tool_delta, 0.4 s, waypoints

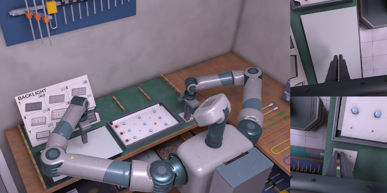R 291 1358 1434, 0 100 0, -52 0 85, 10. L -293 1265 1147, 0 100 1, 52 0 -85, 4. Base. Camera 1393, 1 64 77, 100 -2 0

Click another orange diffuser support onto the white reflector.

R501501490500500500491 L500500500500500500503 B500500500
